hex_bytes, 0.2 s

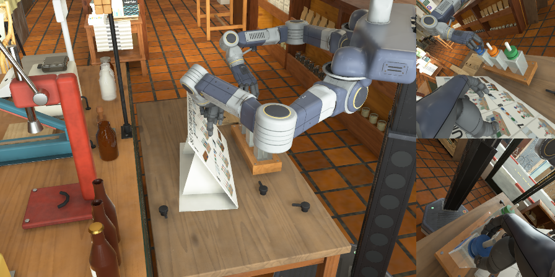R 145 686 1427, 0 100 0, 53 -1 -85, 41, tips 15 18 125, 23 74 125, 6 74 126, -10 41 66, -21 39 60. L 8 635 1119, 0 100 0, -32 0 -95, 60, tips 15 -9 125, 24 -84 126, 7 -84 126, -10 -40 66, -21 -39 60. Base. Camera 861, -1 52 85, 100 2 0

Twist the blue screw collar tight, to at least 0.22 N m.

7FC7FE8007FD803938C1280C8967D87F87C67E78007C37E58008007E68008007E68008008008008008005FB800800800800800800800800800800800800800800800800800800
